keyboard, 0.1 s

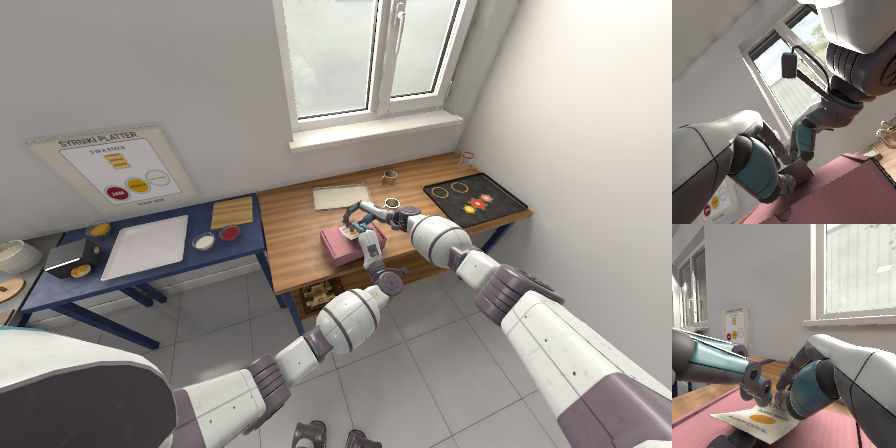R 53 713 644, -74 67 -6, -49 -49 72, 0, tips 25 51 152, 30 71 155, 6 71 154. L 85 694 568, -35 50 79, 21 87 -46, 17, tips 22 -39 153, 30 -76 155, 6 -76 155. Base. Head 11 48. Camera 803, 0 75 67, 100 0 0

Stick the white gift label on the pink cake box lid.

R> z15 thumb -1 -1 0 L> x1
